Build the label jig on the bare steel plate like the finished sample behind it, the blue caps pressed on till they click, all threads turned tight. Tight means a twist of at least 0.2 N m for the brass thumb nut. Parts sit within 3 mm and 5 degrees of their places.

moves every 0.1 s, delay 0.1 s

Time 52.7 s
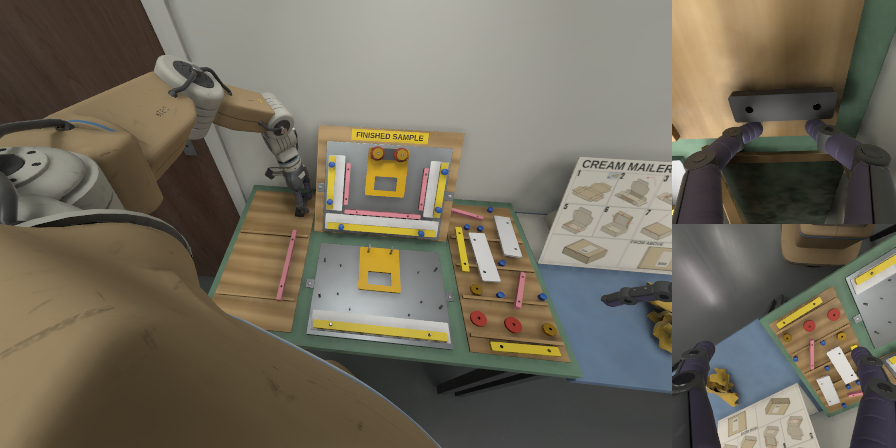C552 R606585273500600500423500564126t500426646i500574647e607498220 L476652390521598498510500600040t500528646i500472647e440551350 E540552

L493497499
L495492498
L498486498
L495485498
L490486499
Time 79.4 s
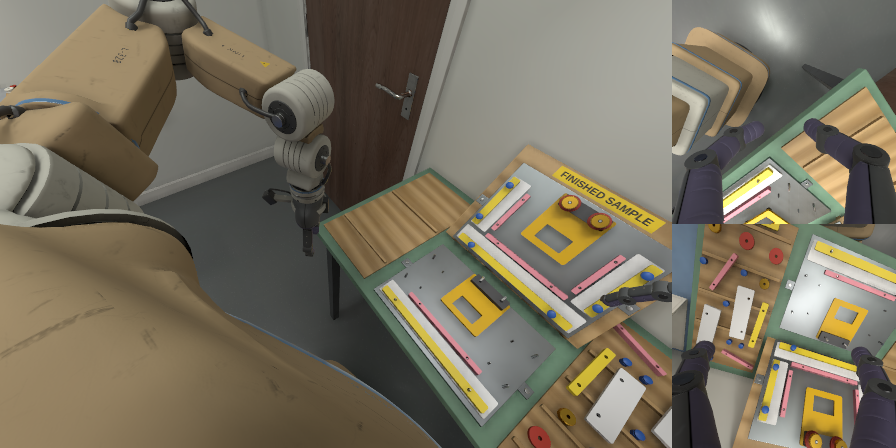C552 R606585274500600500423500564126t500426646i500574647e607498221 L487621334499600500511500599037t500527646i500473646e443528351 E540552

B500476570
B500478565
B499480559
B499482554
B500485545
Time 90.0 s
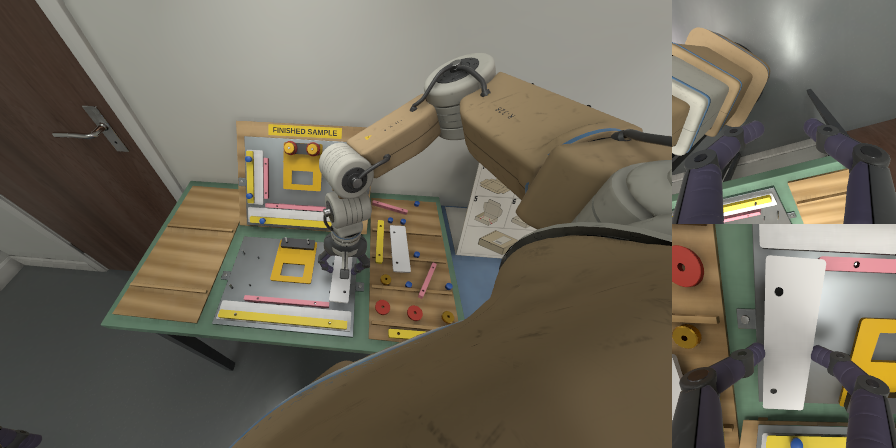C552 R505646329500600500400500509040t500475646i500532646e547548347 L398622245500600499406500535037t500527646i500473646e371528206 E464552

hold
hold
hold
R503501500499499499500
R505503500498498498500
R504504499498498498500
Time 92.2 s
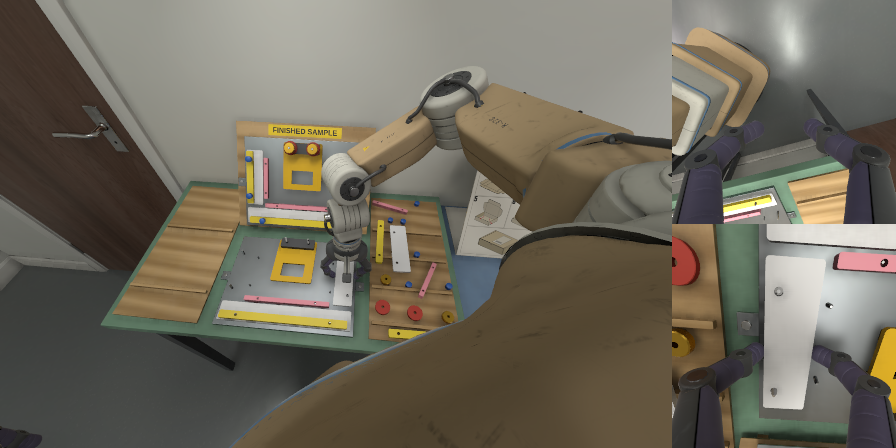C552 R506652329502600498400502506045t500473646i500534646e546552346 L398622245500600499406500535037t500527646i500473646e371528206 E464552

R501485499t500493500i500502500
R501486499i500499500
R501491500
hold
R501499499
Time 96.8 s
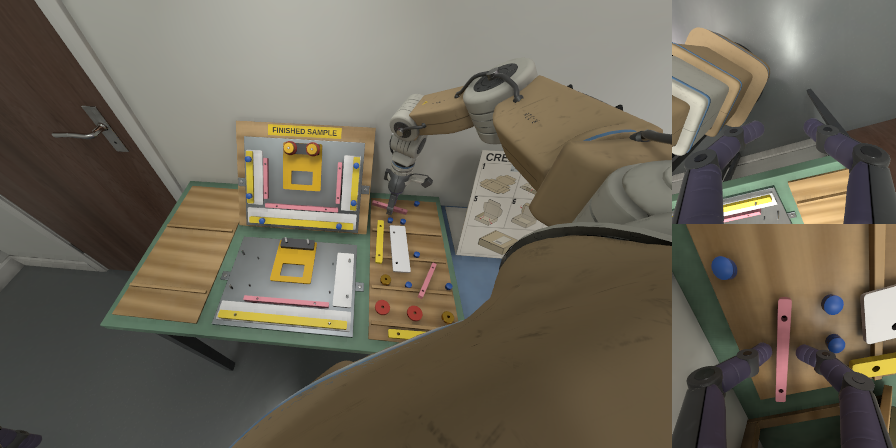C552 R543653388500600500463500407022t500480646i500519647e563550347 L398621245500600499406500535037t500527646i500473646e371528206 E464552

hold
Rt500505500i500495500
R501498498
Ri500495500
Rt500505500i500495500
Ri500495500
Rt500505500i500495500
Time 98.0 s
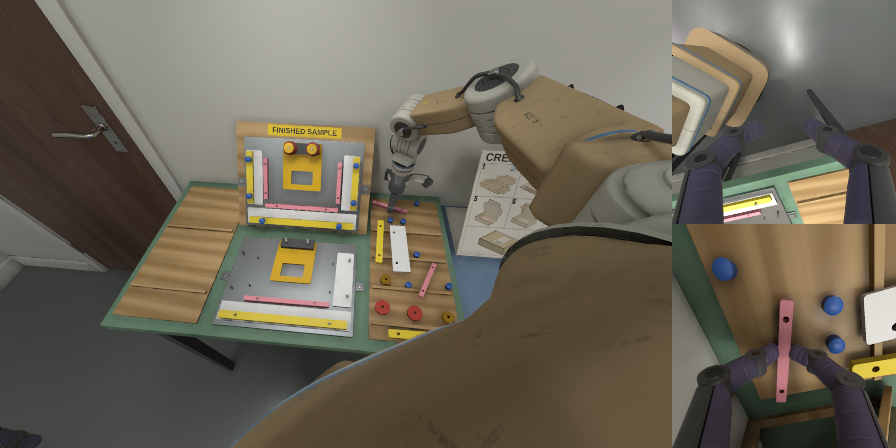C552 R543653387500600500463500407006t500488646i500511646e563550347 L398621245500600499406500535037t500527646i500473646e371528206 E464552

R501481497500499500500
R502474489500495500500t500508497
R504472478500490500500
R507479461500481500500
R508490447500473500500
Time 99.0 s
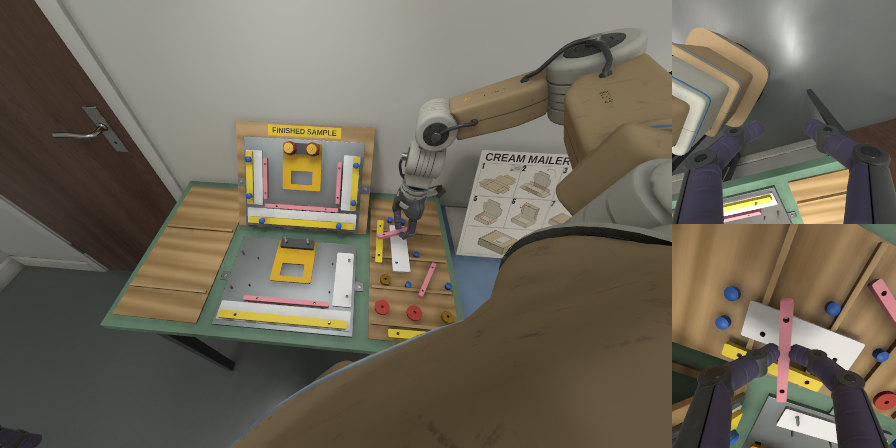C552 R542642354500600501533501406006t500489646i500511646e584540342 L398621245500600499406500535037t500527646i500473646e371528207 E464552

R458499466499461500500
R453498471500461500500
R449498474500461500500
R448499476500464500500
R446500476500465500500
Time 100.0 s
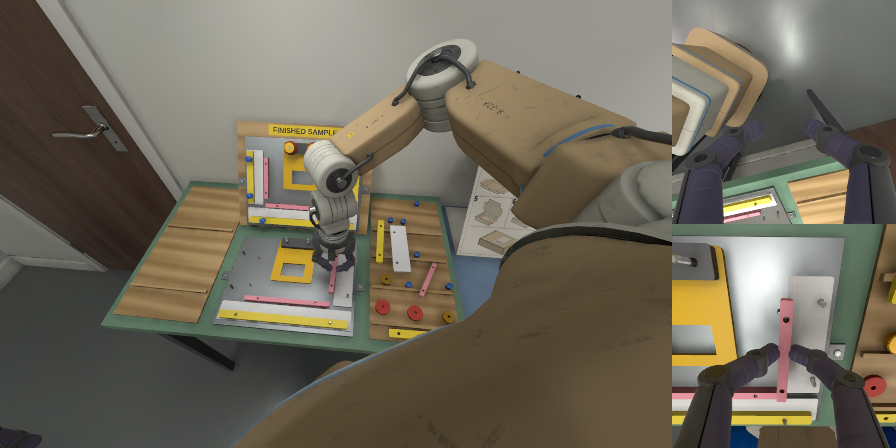C552 R498646330500600500599500489006t500489646i500511646e539544346 L398622245500600499406500535037t500527646i500473646e372528207 E464552

R498502499
hold
hold
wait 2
R502499500
R503499501
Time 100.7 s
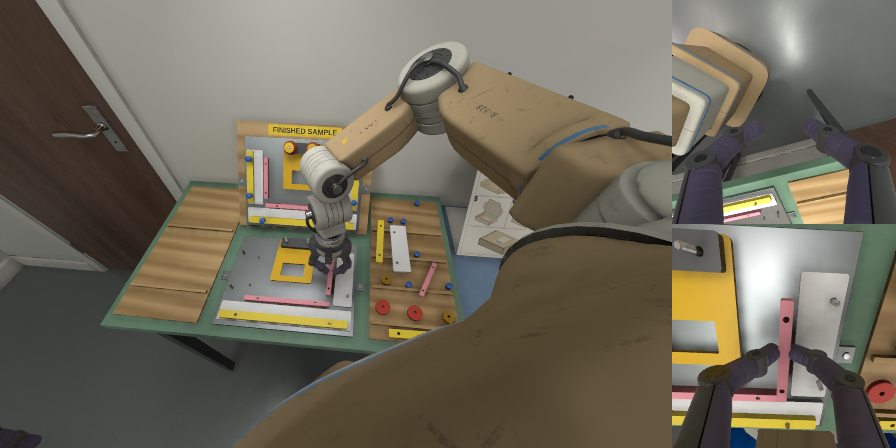C552 R497648329500600500600500492006t500489646i500511646e537545345 L398621245500600499406500535037t500527646i500473646e371528206 E464552

hold
hold
hold
R501501500499500500500
R501503501
R502503501499500500500
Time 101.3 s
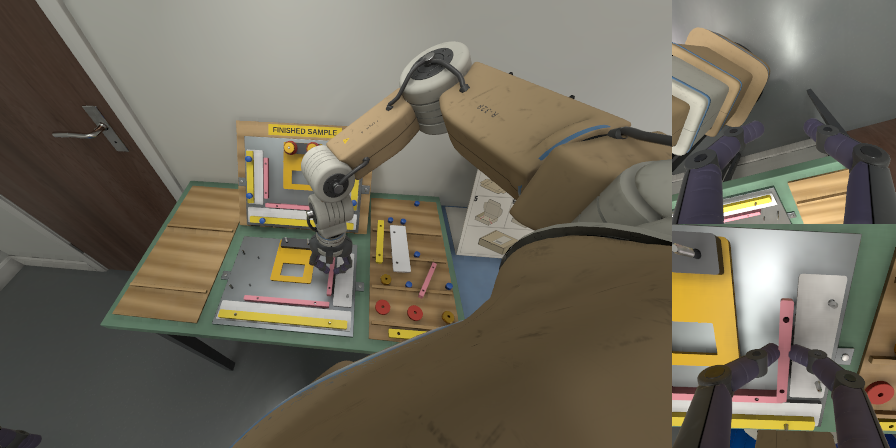C552 R497648330500600500600500491006t500489646i500511646e537545345 L398621245500600499406500535037t500527646i500473646e371528206 E464552

R502503500
R501504499
R501504499
R501502499
R501501499
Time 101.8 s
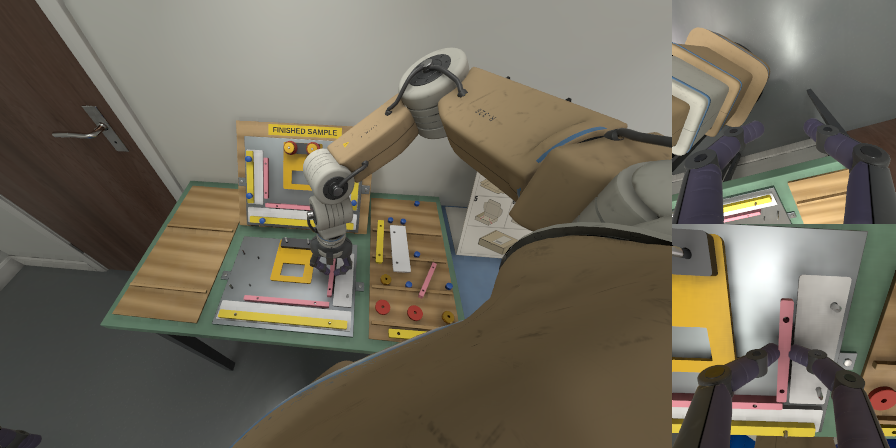C552 R497651330500600499600500492006t500489646i500511646e537547345 L398621245500600499406500535037t500527646i500473646e371528206 E464552

hold
hold
hold
R500498500t500504499i500494498
Rt500499500i500499500
R501497500t500498500i500502500
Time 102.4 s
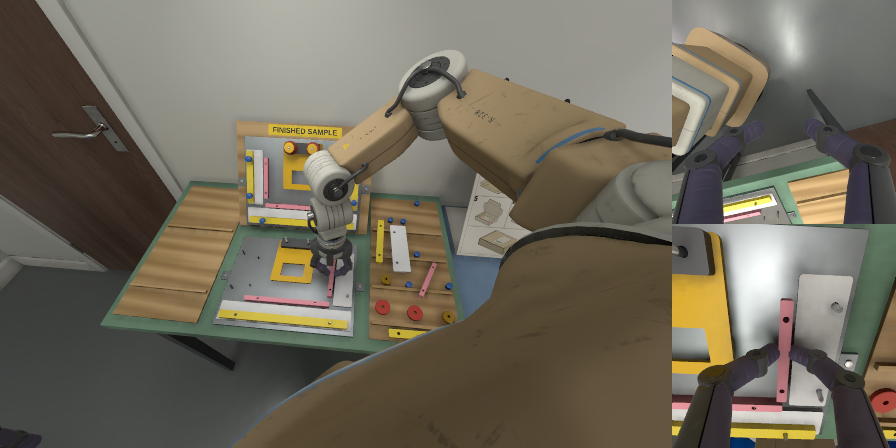C552 R497651330500600499600500491006t500488646i500511646e537547345 L398621245500600499406500535037t500527646i500473646e371528206 E464552

R501496499t500496500i500504500
R501490499t500491500i500510500
R503484500t500491500
R515480505500502500500t500494500
R530481512500505500500
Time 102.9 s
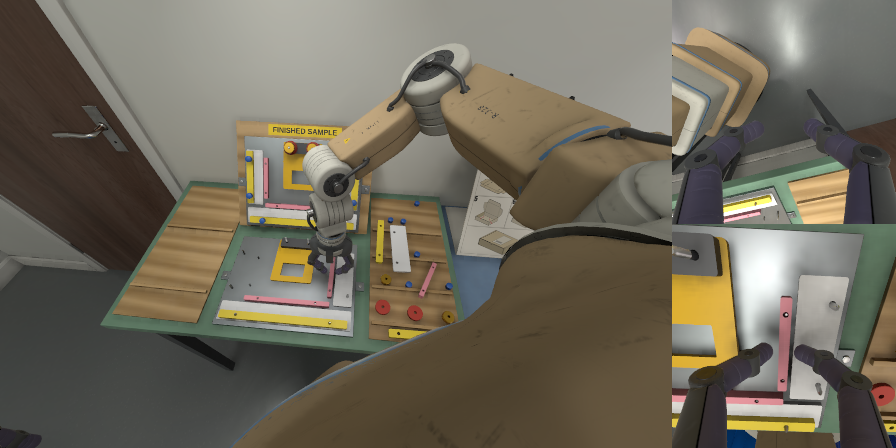C552 R498647330499600499600500491025t500478646i500520647e540543346 L398621245500600499406500535037t500527646i500473646e371528206 E464552

R546488518500508500500i500501500
R556495523500511500500
R561499525500513499500
R561499526500515499500
R559499528500516499500
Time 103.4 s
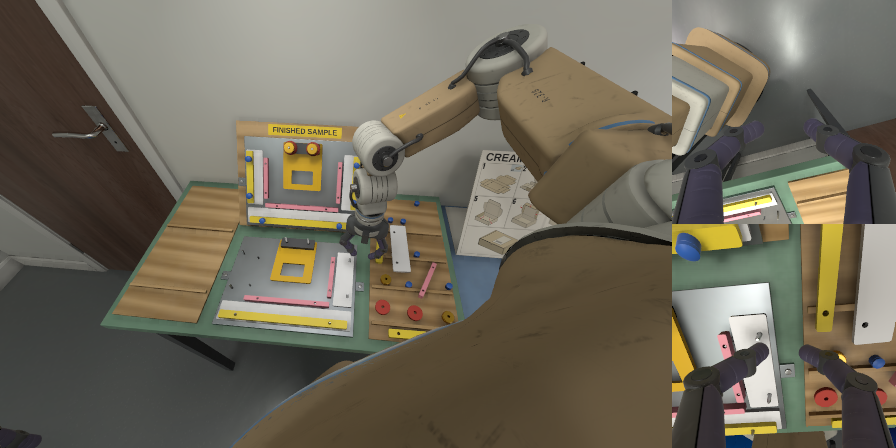C552 R523643341500600499596500474028t500477646i500522647e569540347 L398621245500600499406500535037t500527646i500473646e371528206 E464552

R554499532500516500500
R544499541501515499500
R530499549501514499500
R510500552501512499500
R493501547501509499500
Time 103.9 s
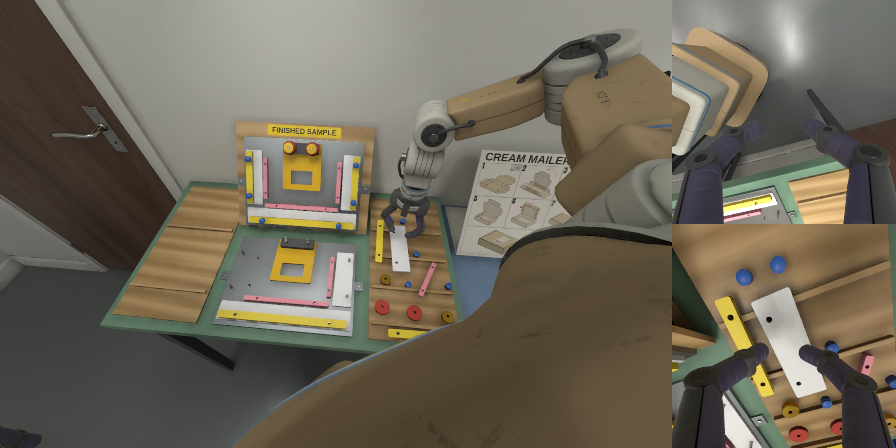C552 R544643359500600499587500451028t500477646i500522647e584540342 L398621245499600499406500535037t500527646i500473646e371528206 E464552

R487502534501505499500
R491504520501503500500
R496503509
hold
hold
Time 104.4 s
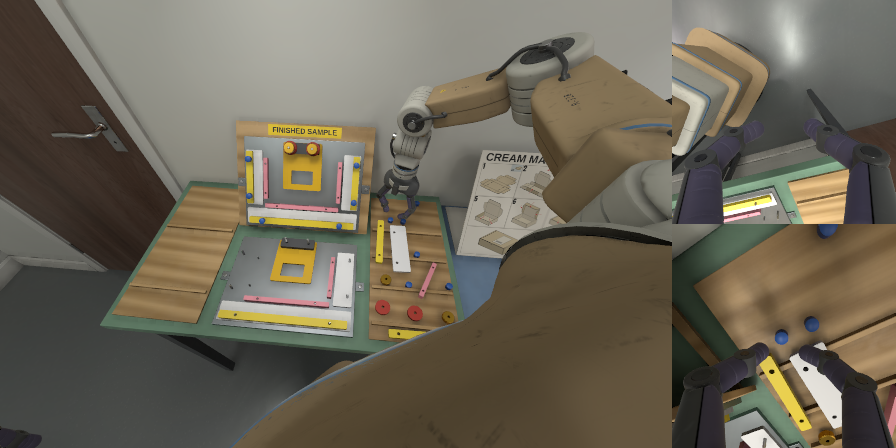C552 R541645375500600499582500442028t500477646i500522647e574542345 L398621245500600499406500535037t500527646i500473646e371528206 E464552

hold
R500498499
hold
hold
R499498498
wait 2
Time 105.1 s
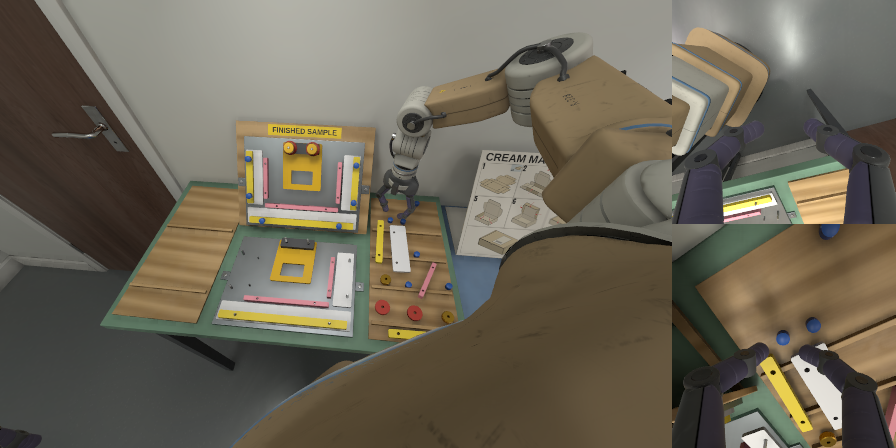C552 R541645375500600500582500443028t500477646i500522647e574542346 L398621245500600499406500535037t500527646i500473646e371528206 E464552

hold
R500504499
R501510499
R501513499
R500513499
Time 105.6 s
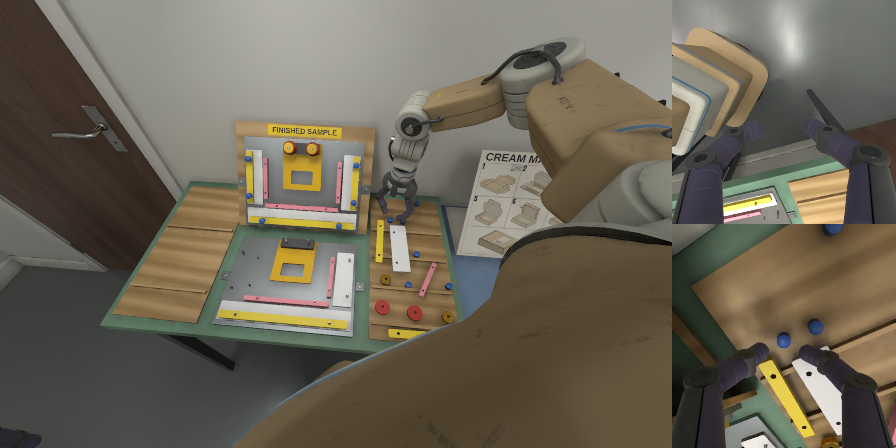C552 R541649375500600500582500443028t500477646i500522647e572544346 L398621245500600499406500535037t500527646i500473646e371528206 E464552

R500511499500500500500
R500509498
R500504498
hold
hold
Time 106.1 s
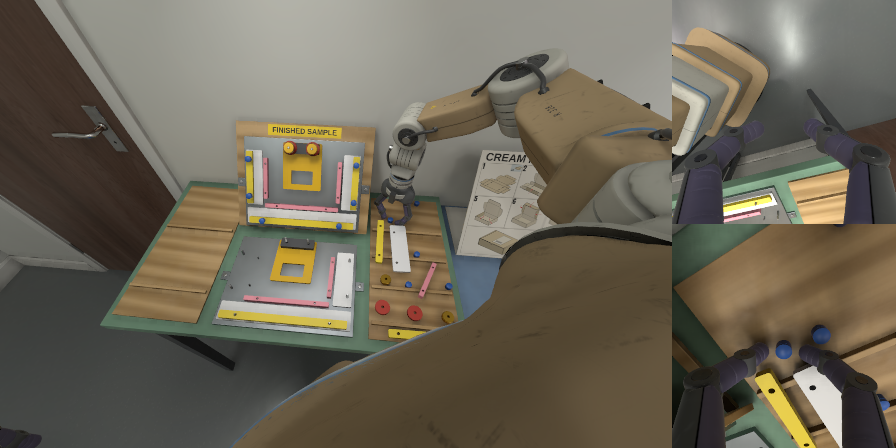C552 R541653375500600500582500443028t500477646i500522647e571547346 L398621245500600499406500535037t500527646i500473646e371528206 E464552

R500499499
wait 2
R500498499500499500500t500505500i500495500
R500498499500498500500
Rt500505500i500495500
Rt500505500i500495500
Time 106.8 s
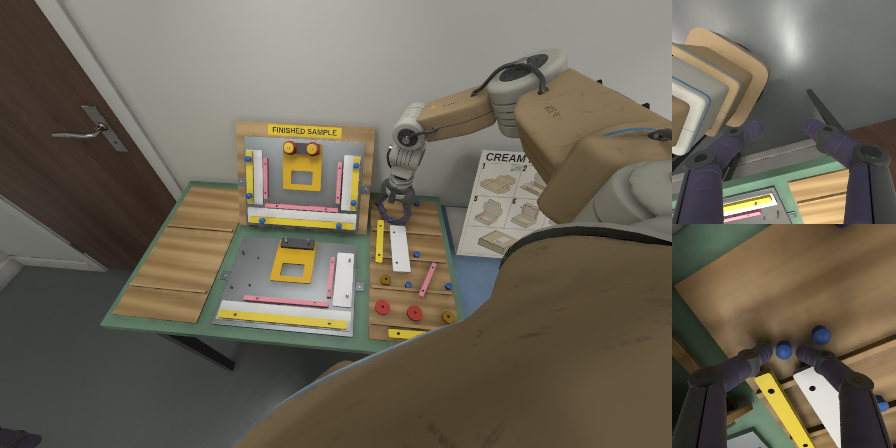C552 R541653375500600500583500444019t500482646i500518647e570547346 L398621245500600499406500535037t500527646i500473646e371528206 E464552

Rt500505500i500495500
Rt500505500i500495500
Rt500501499i500498499
Rt500504498i500493497
Rt500507497i500488495
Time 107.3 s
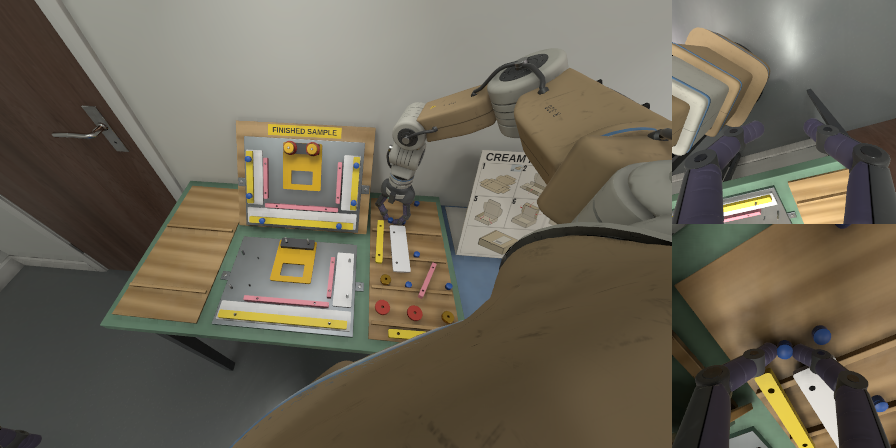C552 R541653375500600500583500444013t500485646i500515647e570547346 L398621245500600499406500535037t500527646i500473646e371528206 E464552

R501497499t500509497i500487495
R501491499
R501483497
R502475490
R505471481
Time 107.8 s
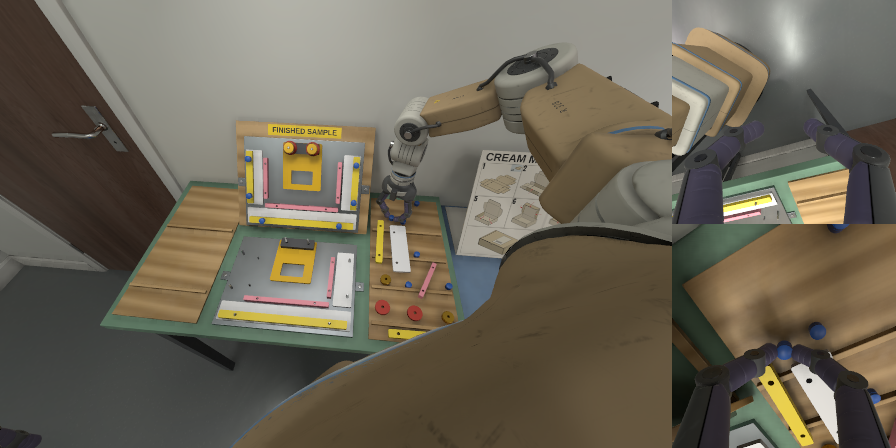C552 R541649375500600500583500444011t500486646i500514646e572545346 L398621245500600499406500535037t500527646i500473646e371528206 E464552

R509477464
R510487449
R500495440
R487498439499501500500e500500500
R473499441
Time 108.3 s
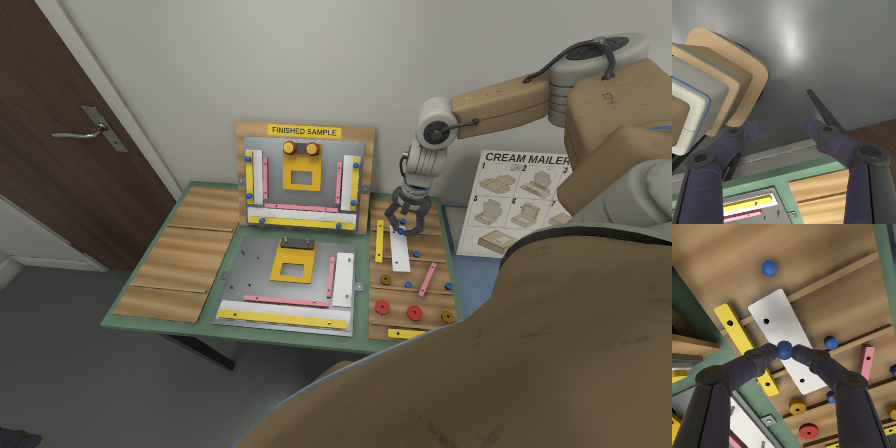C552 R542642350500600500583500444011t500486646i500514646e585541342 L398621245499600499406500535037t500527646i500473646e371528207 E464552

R464498445
R459499449
R457499452
R457499454500501500500e434508508
R455498452e428507503
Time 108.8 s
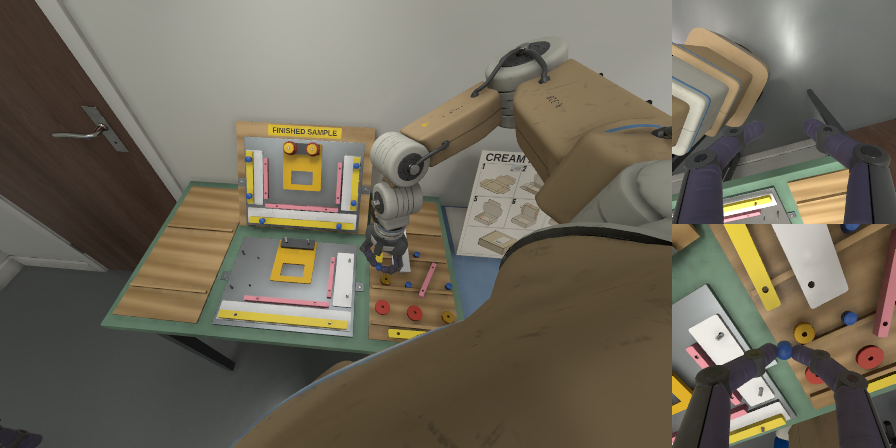C552 R521642324501600500582500443011t500486646i500514646e560544348 L398621245499600499406500535037t500527646i500473646e371528206 E464552

R456498454e428507495
R457499454e431508488
R461501458e439508483
R464502462
R475505473
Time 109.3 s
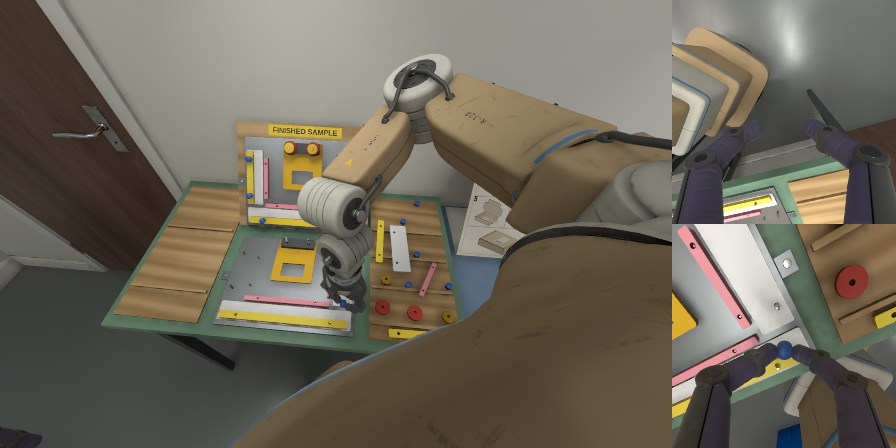C552 R500642303501600500582499443011t500486646i500514646e526549341 L398622245500600499406500535037t500527646i500473646e371528207 E464552

R486507483
R494505493
hold
R501499500
hold
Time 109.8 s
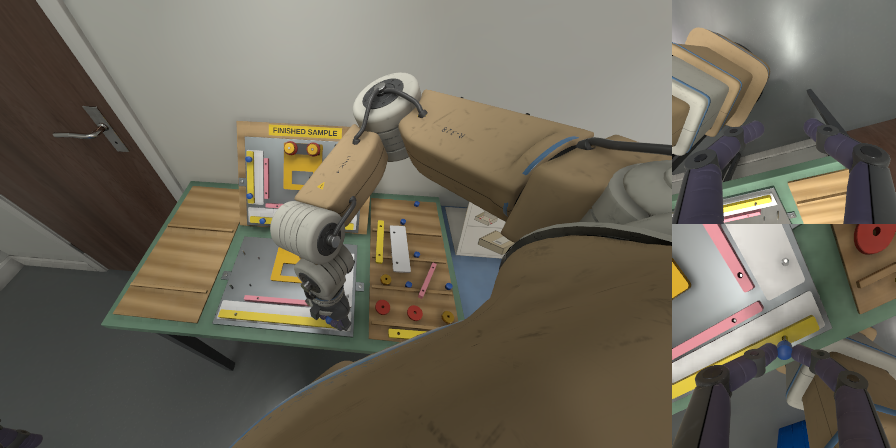C552 R496645298501600500582500443011t500486646i500514646e520551338 L398622245500600499406500535037t500527646i500473646e371528207 E464552

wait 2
R502499500
R503500501
hold
R502499500
hold
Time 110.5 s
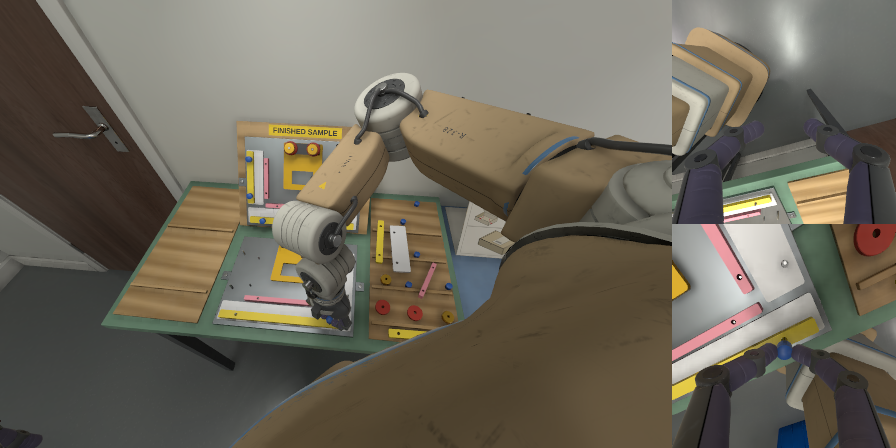C552 R496645299500600500582500443011t500486646i500514646e521552338 L398622245500600499406500535037t500527646i500473646e371528207 E464552

hold
R501501499
R501503499
R502503500
R502503500
R502504500
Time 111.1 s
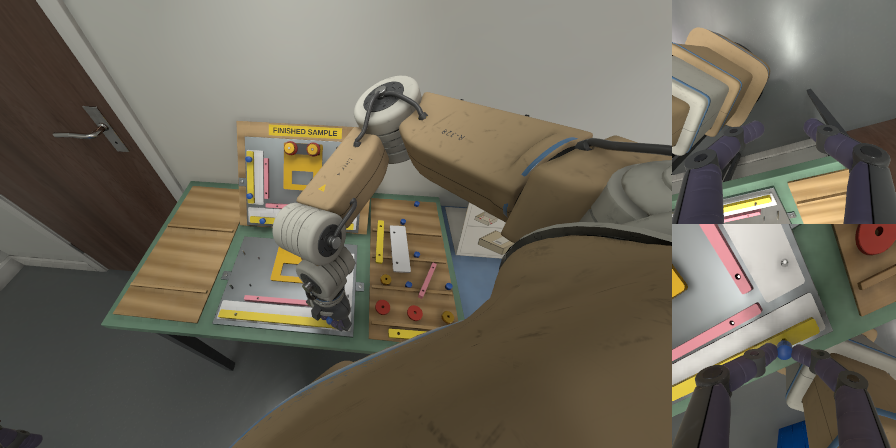C552 R496646299501600500582500443011t500486646i500514646e521552338 L398622245500600499406500535037t500527646i500473646e371528207 E464552

R501505499
R501505499
R501504499
R501502500
hold
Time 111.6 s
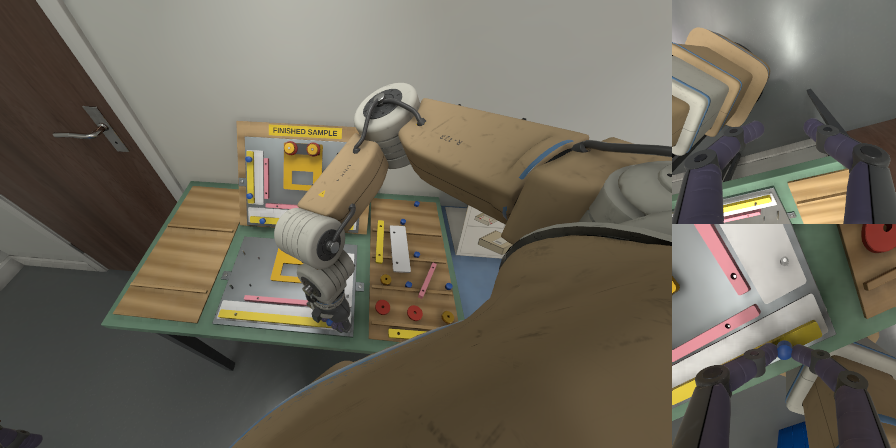C552 R496649298501600500582500443011t500486646i500514646e521555337 L398622245500600499406500535037t500527646i500473646e371528207 E464552

hold
hold
Rt500504498i500494498
R502498499t500501500i500499500
Rt500498500i500502500
R501497500t500496500i500504500
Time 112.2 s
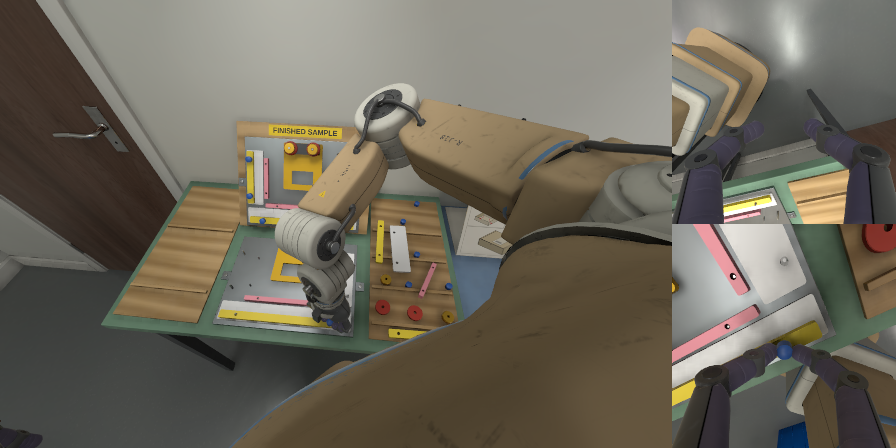C552 R496649298500600500582500443013t500486646i500515647e521555338 L398622245500600499406500535037t500527646i500473646e371528207 E464552

R501490500t500493500i500506500
R503482502
R511479515500498500500
R520483531500495500500i500501500
R529490546500491500500
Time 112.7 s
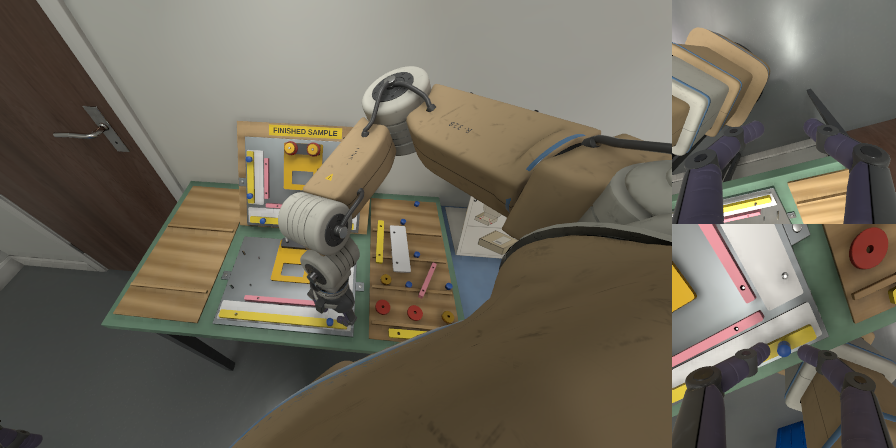C552 R500642305500600500584500445026t500478646i500521647e528548342 L398622245500600500406500535037t500527646i500473646e372528207 E464552

R535496555500487500500
R536499557500485501500e565487513
R537499558501484501500e562485507
R536499558501483500500e555489501
R536499558501484500500e550492497
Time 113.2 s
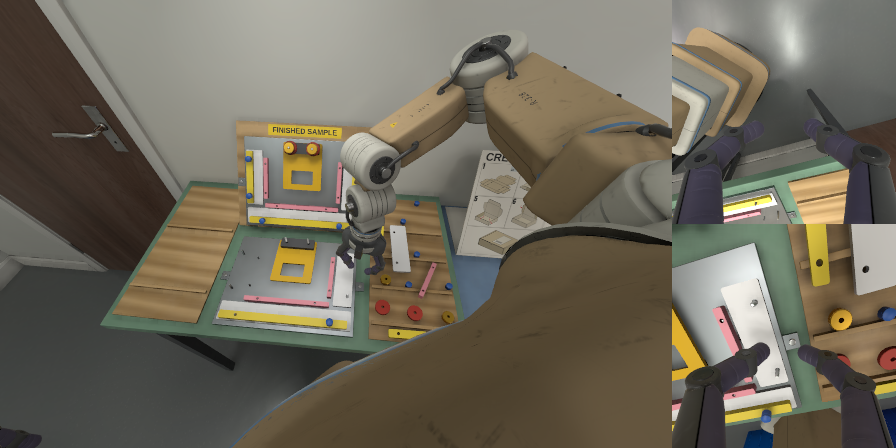C552 R516641331499600500594501465026t500478646i500521647e554542348 L398621245500600499406500535037t500527646i500473646e371528206 E464552

R534500554501486500500e539494495
R530502547501489500500
R521505534501492500500
R514508522
R506505509501498500500
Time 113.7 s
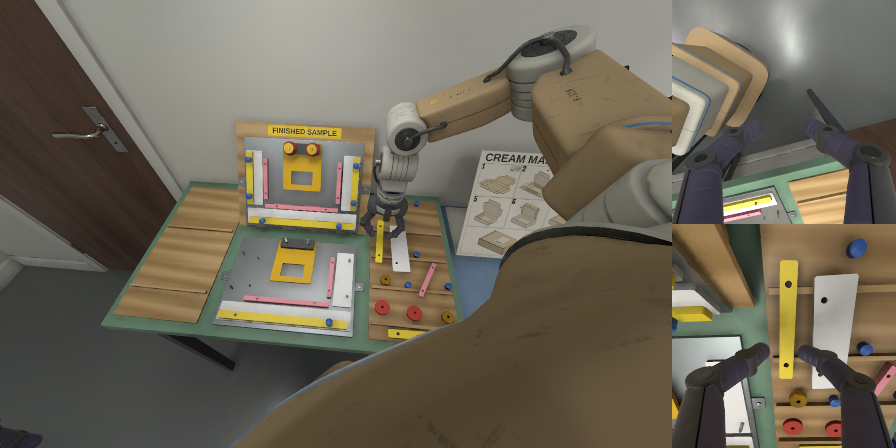C552 R530644355499600500599501485026t500478646i500521647e573541346 L398622245500600499406500535037t500527646i500473646e371528206 E464552

hold
hold
hold
R500499499500500500500
R500500498
R498504496
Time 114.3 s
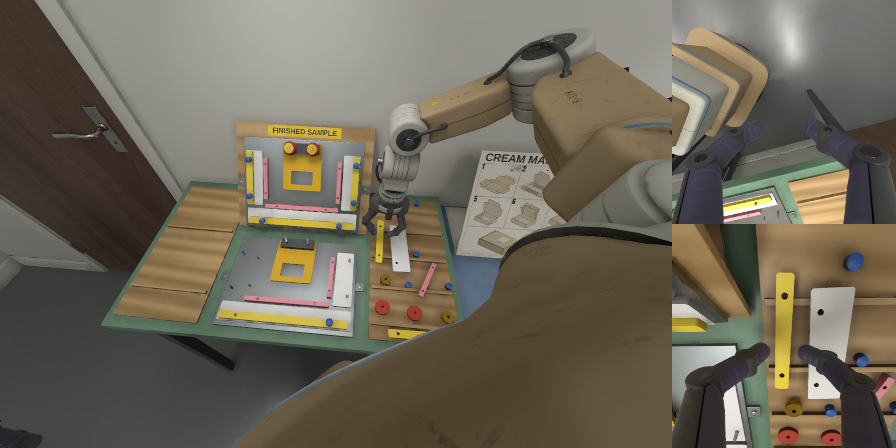C552 R531644356499600501599501485026t500478646i500521647e573541346 L398622245500600499406500535037t500527646i500473646e371528206 E464552

R497509494499499499500
R497512495
R499512496
R500512498
R501511498
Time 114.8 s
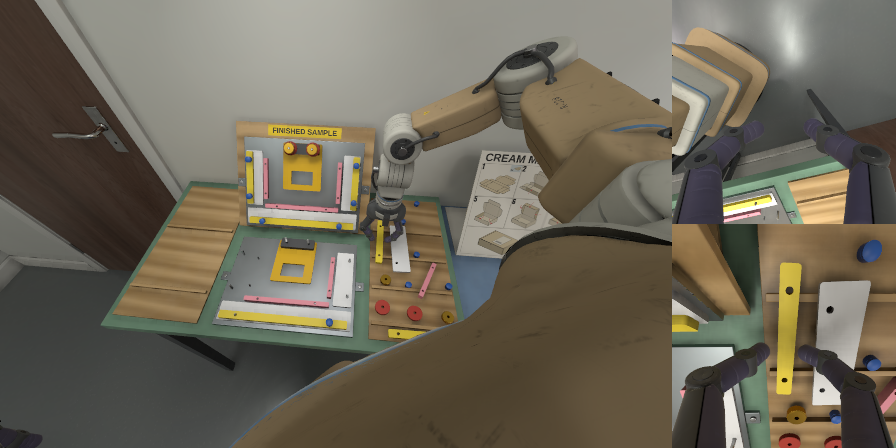C552 R530649354500600499599500486026t500478646i500521647e571544346 L398622245500600499406500535037t500527646i500473646e371528206 E464552

hold
R500501499
hold
hold
hold
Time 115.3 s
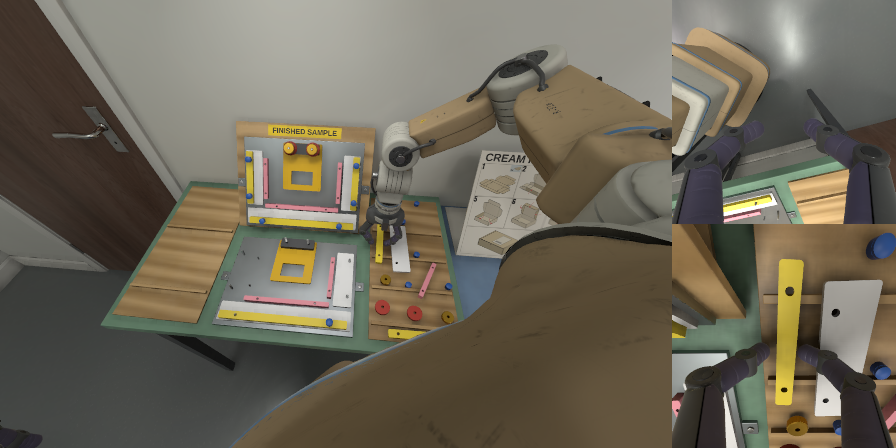C552 R530653354500600500599500486026t500478646i500521647e570546346 L398622245500600499406500535037t500527646i500473646e371528206 E464552

hold
R500498499
hold
hold
R500498498
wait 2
R500499500t500505500i500494500
hold
R501499500t500505500
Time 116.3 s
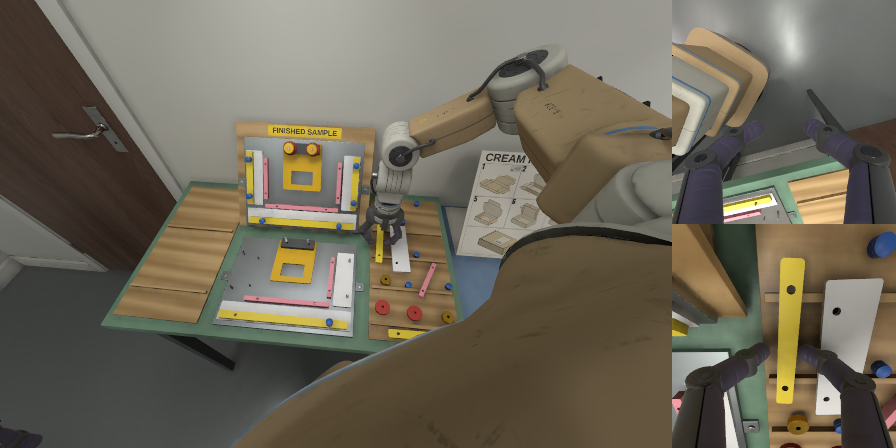C552 R530652354500600500599500486021t500481646i500519647e569546346 L398622245500600499406500535037t500527646i500473646e371528206 E464552

Rt500505500i500494500
Rt500501500i500494500
Rt500503499i500495498
Rt500506497i500490495
R500497499t500510496i500487494
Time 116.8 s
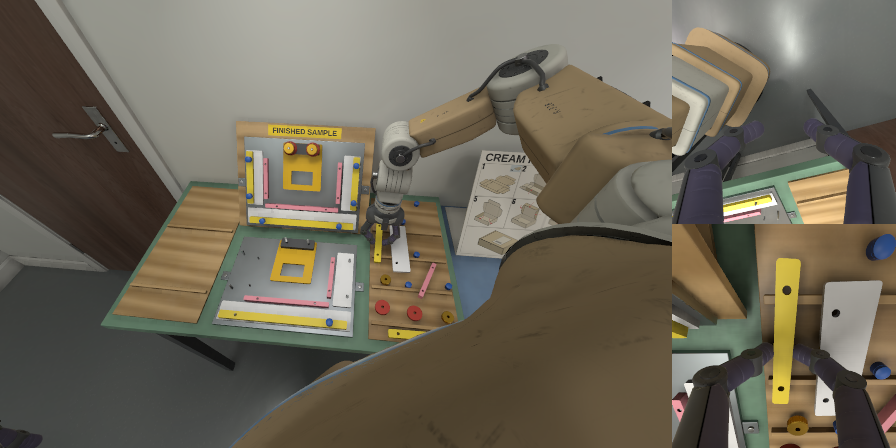C552 R530652354500600500599500486014t500483647i500514647e570546346 L398622245500600499406500535037t500527646i500473646e371528206 E464552

R500492499
R500485497t500510496
R500480490
R498479481
R494485465500499500500
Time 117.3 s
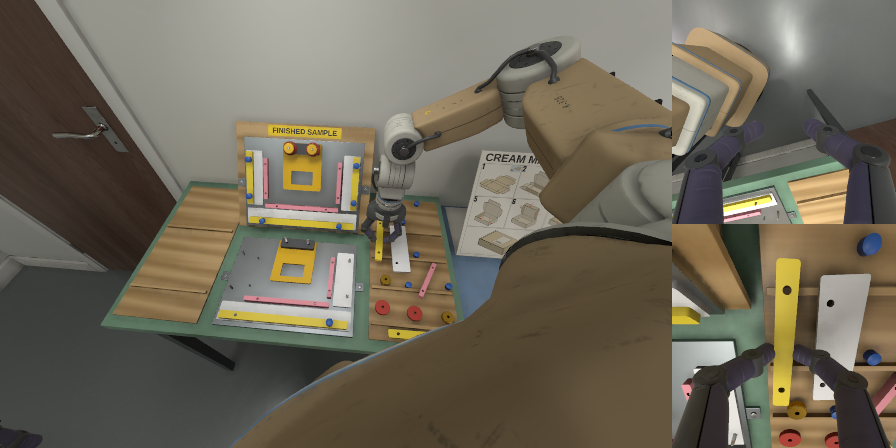C552 R530647352500600500599500486013t500485646i500514646e571543346 L398622245500600499406500535037t500527646i500473646e371528206 E464552

R488494453500498500500e485499503
R477499449500497500500
R466499455
R461499466499498500500
R461500476499498500500
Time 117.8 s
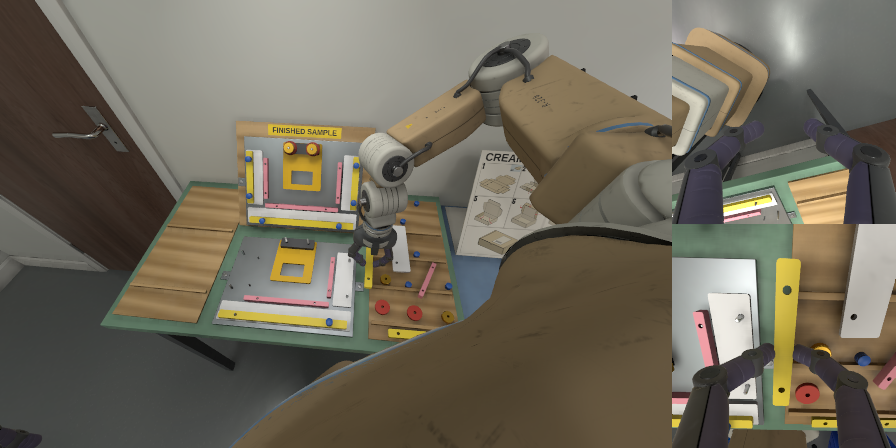C552 R518644331500600500599500490013t500485646i500514646e562543348 L398621245500600499406500535037t500527646i500473646e371528207 E464552

R471502485
R481503491
R491502496
hold
hold
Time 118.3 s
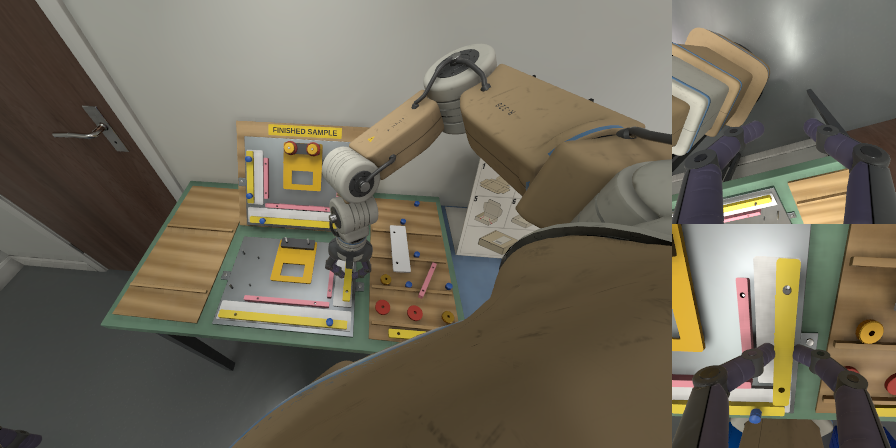C552 R507646325500600500600500491013t500485646i500514646e546546347 L398621245500600499406500535037t500527646i500473646e371528206 E464552

hold
hold
R501499499
R502499500
hold
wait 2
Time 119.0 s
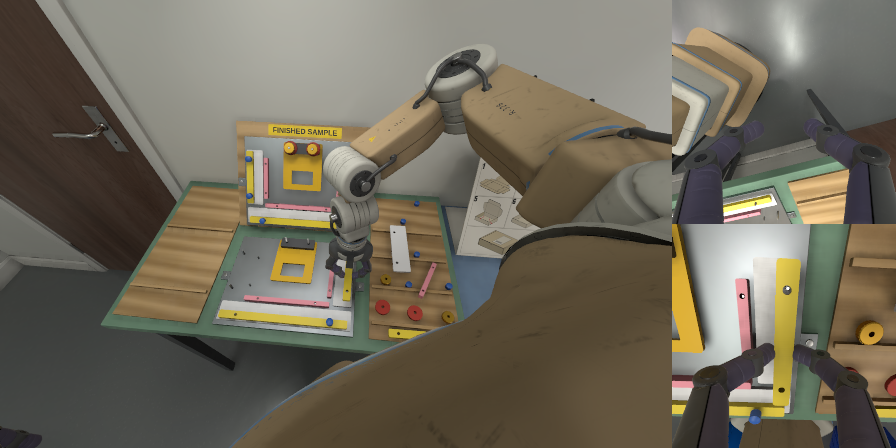C552 R508646325500600500600500491013t500485646i500514646e547546347 L398621245500600499406500535037t500527646i500473646e371528206 E464552

R501501499502499500500
R502503499503499500500
R502504498
R501504499
R501504499
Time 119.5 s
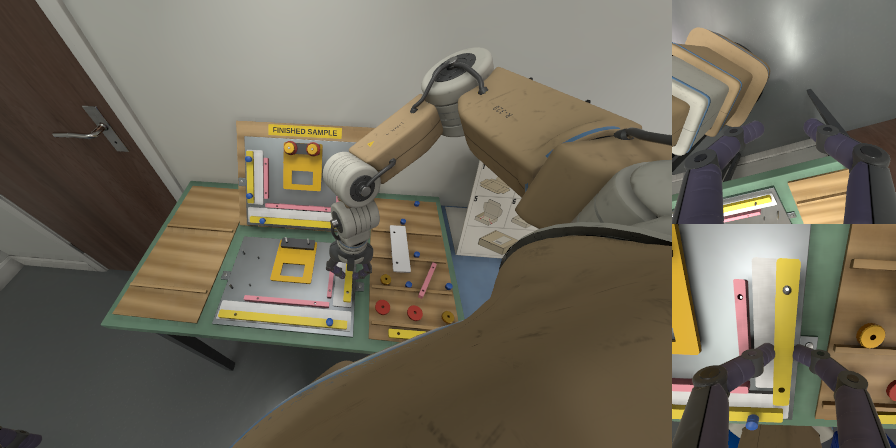C552 R508648325500600502600500492013t500485646i500514646e546547347 L398621245500600499406500535037t500527646i500473646e371528206 E464552

R501504499
R501507499
R501508500
R501506500
hold
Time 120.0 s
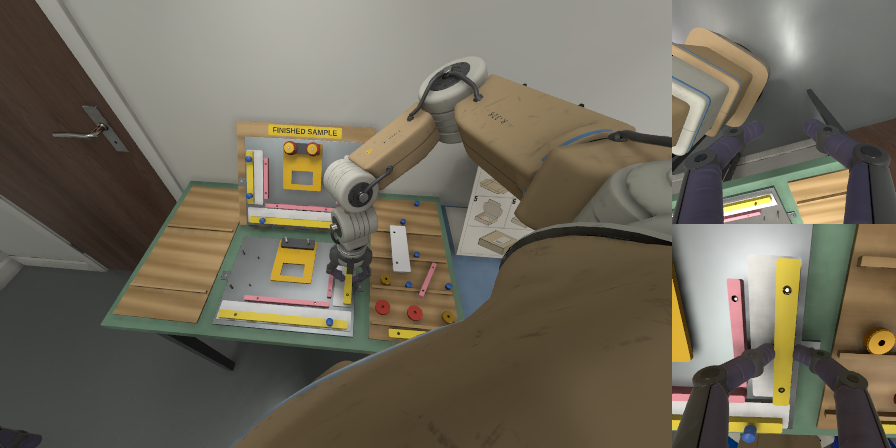C552 R508651326500600502600500492013t500485646i500514646e545550346 L398621245500600499406500535037t500527646i500473646e371528206 E464552

R501499499
hold
Rt500507498i500490496
Rt500502499i500497499
R501498499t500499500i500501500
Rt500497500i500503500
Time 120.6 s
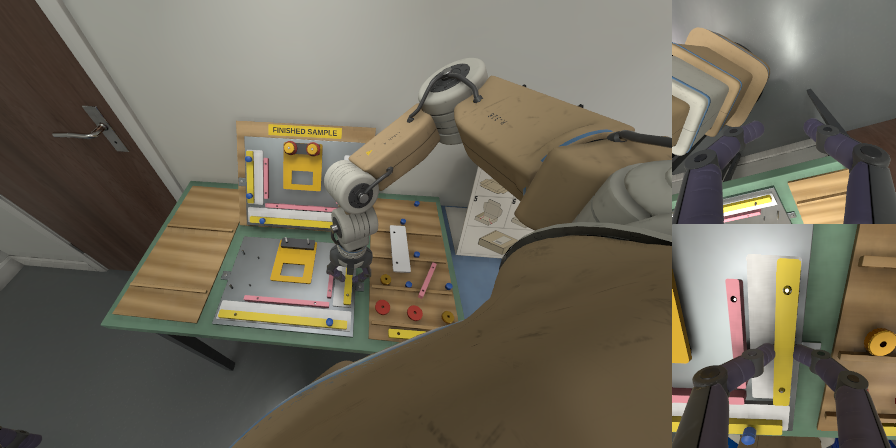C552 R508651325500600502600500492013t500485646i500515647e545550346 L398621245500600499406500535037t500527646i500473646e371528206 E464552

R500496499t500495500i500505500
R500490499t500493500i500507500
R502483501t500496500i500505500
R512480512500501500500
R524481525500503500500
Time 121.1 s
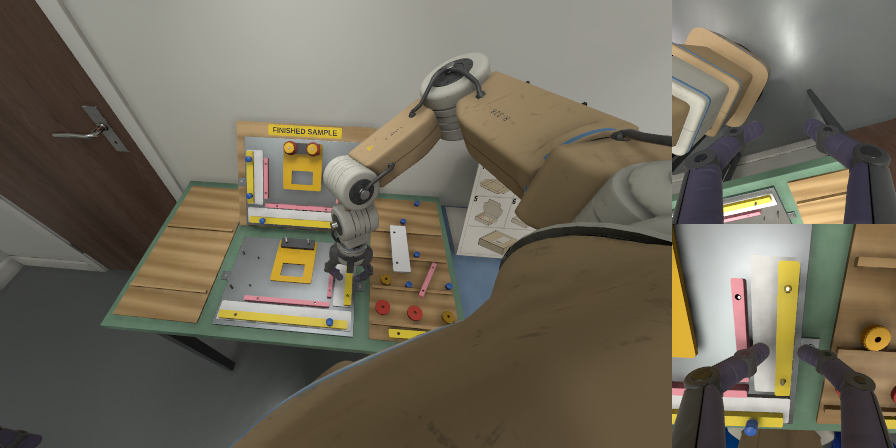C552 R508648325500600502600500492027t500477646i500521647e546548347 L398622245500600499406500535037t500527646i500473646e371528206 E464552

R535488538500505500500e544485502
R541495546499507500500e548487499
R544499549499509500500
R544499549500509500500
R545498549500509500500
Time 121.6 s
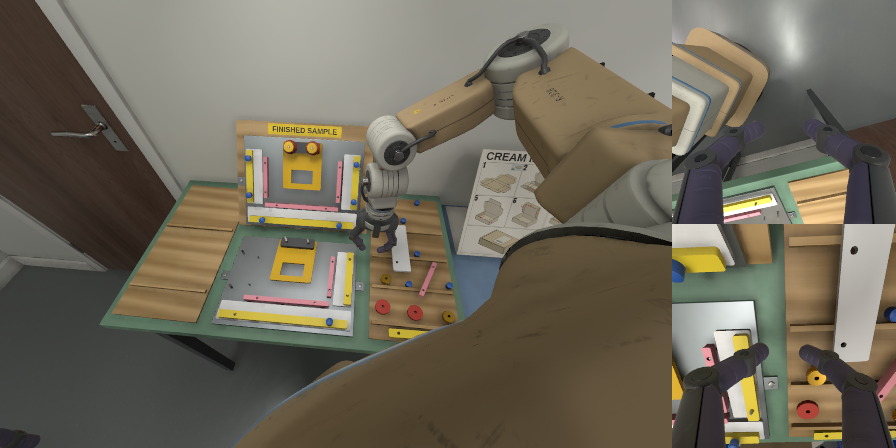C552 R525642345500600501598500482028t500477646i500522647e568540347 L398621245500600499406500535037t500527646i500473646e371528206 E464552

R544498549500509500500
R540499545500508499500
R536501540500506499500
R526503529500504499500
R517505518501502500500
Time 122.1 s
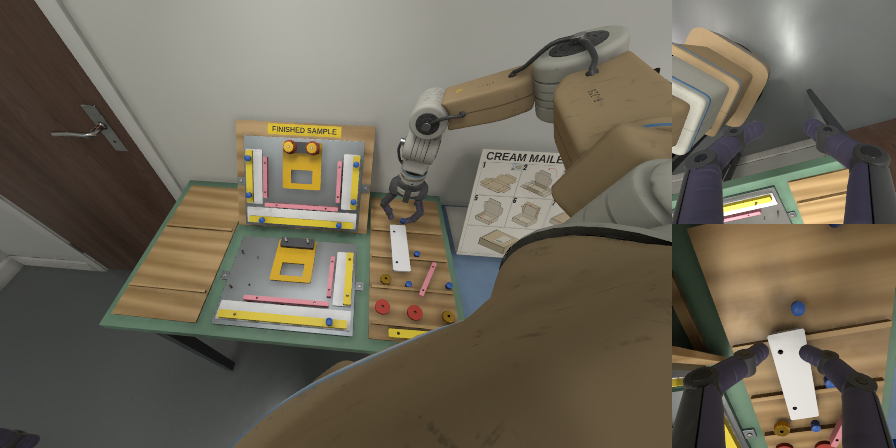C552 R546643369500600500595500468028t500477646i500522647e581540343 L398620245500600499406500535037t500527646i500473646e371528206 E464552

R508503507
R503500501
hold
hold
hold
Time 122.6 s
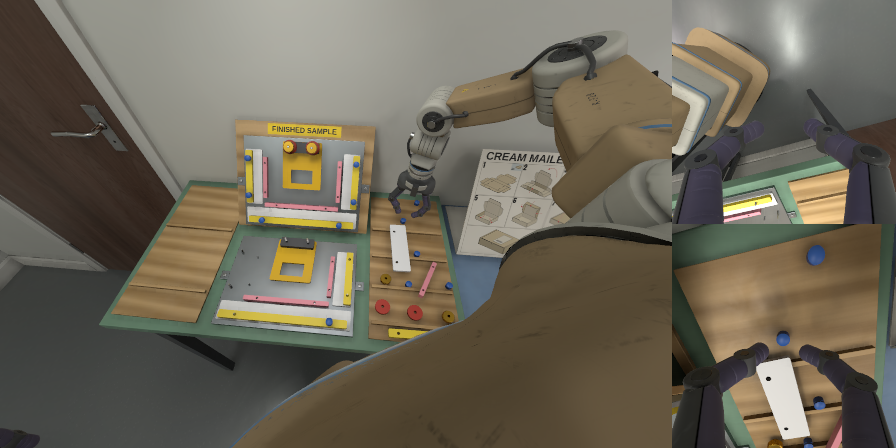C552 R550644374500600500594500466028t500477646i500522647e582541343 L398621245500600499406500535037t500527646i500473646e371528206 E464552

hold
R499498498
hold
R499498498
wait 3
R500504498500501500500
R500510498
